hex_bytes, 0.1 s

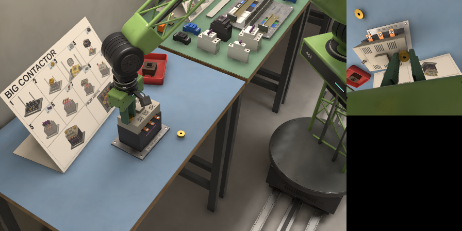R -126 898 865, 0 100 0, -49 0 -87, 25. Base. Camera 1024, 1 71 70, 100 -1 0

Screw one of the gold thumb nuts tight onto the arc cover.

8047FC8018017FF9F6D95800800800
